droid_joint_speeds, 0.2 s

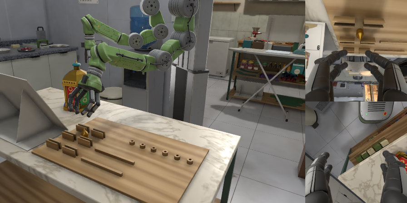R joints 13 -25 82 60 110 160 7, 451 -284 1000, 0 0 -100, 0 100 0, 126, tips 18 -74 147, 18 74 147, -18 74 147, -18 -74 147. L joints 11 -5 51 61 138 89 91, 622 371 948, 46 36 -81, -62 79 0, 42, tips 19 29 146, 18 -29 147, -18 -29 146, -18 30 146. Torso joints 774. Base. Camera 729 1246 1315, -40 -84 -35, -91 42 3

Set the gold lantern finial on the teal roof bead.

[0.00, 0.00, 0.00, 0.00, 0.00, 0.00, 0.00, 0.00, 0.000, 0.000, 0.000, 0.000, 0.000, 0.000, 0.000, 0.000, 0.000, 0.000, 0.000, 0.000, 0.10, 0.07, -0.28, -0.07, 0.20, -0.50, 0.11, 0.67, 0.000, 0.000, 0.000, 0.000, 0.000, 0.000, 0.000, 0.000, 0.000, 0.000, 0.000, 0.000, 0.000, 0.000, 0.000, 0.00]
